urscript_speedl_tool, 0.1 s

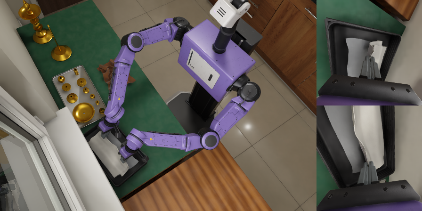R -201 1271 390, -32 90 -28, -69 -43 -59, 3. L -92 1272 264, -32 91 -27, -69 -42 -59, 3. Base. Camera 1335, 6 91 41, 100 -7 0

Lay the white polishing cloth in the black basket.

speedl(in_tool([0.001, -0.067, 0.024, 0.12, 0.00, 0.00]), a=5) # right
rq_move(255) # right
speedl(in_tool([0.003, -0.066, 0.026, 0.10, 0.02, 0.01]), a=5) # left
rq_move(255) # left
set_base([0.000, 0.000, 0.00])
